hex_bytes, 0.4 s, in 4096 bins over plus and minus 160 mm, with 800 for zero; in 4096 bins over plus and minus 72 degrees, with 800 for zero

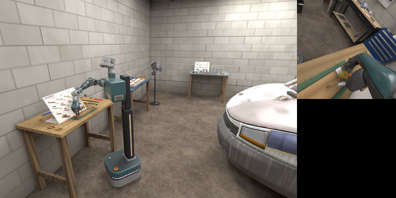R -765 719 1583, 1 100 0, 21 0 -98, 19, tips 15 30 125, 25 63 126, 6 65 125, -10 43 56, -22 42 50. Base. Camera 768, 0 33 94, 100 0 0

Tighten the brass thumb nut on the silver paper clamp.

7FF7F980780E8066F2B9E7DC6F284381B89881D7FF891820800800800800800800800800800
